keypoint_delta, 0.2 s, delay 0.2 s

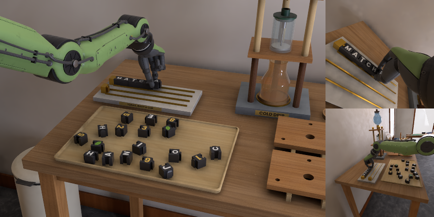R -28 551 1158, 18 98 -6, 30 0 95, 9, tips 16 30 124, 17 63 126, 6 45 62, -11 43 56. Base. Camera 596, 0 49 87, 100 0 0

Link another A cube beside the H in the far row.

R500508500502501510497501492t502516496i502484495m500500500r500500500 B500500500
